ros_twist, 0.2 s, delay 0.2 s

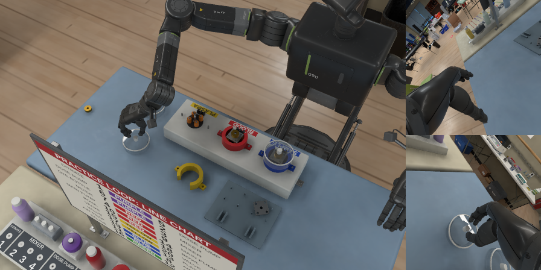R 550 -489 65, 0 0 -100, 50 -87 0, 24, tips 15 27 125, 24 66 125, 6 66 125, -10 40 66, -21 39 60. L 439 327 180, 0 0 -100, -100 0 0, 96, tips 15 12 123, 21 -106 124, 4 -106 125, -13 -107 122, -28 -104 102. Base. Camera 1130 148 1200, -50 -31 -81, -53 85 0

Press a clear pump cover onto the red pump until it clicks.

right_twist: {linear: {x: 0.000, y: 0.000, z: -0.026}, angular: {x: 0.00, y: 0.00, z: 0.00}}
right_gripper: {position: 0.024}
right_thumb: {thumb_x: 0.000, thumb_y: 0.000, thumb_z: 0.000}
right_index: {index_x: 0.000, index_y: 0.000, index_z: 0.000}
right_middle: {middle_x: 0.000, middle_y: 0.000, middle_z: 0.000}
right_ring: {ring_x: 0.000, ring_y: 0.000, ring_z: 0.000}
right_little: {little_x: 0.000, little_y: 0.000, little_z: 0.000}
left_twist: {linear: {x: 0.000, y: 0.000, z: 0.000}, angular: {x: 0.00, y: 0.00, z: 0.00}}
left_gripper: {position: 0.096}
left_thumb: {thumb_x: 0.000, thumb_y: 0.000, thumb_z: 0.000}
left_index: {index_x: 0.000, index_y: 0.000, index_z: 0.000}
left_middle: {middle_x: 0.000, middle_y: 0.000, middle_z: 0.000}
left_ring: {ring_x: 0.000, ring_y: 0.000, ring_z: 0.000}
left_little: {little_x: 0.000, little_y: 0.000, little_z: 0.000}
cmd_vel: {linear: {x: 0.000, y: 0.000}, angular: {z: 0.00}}
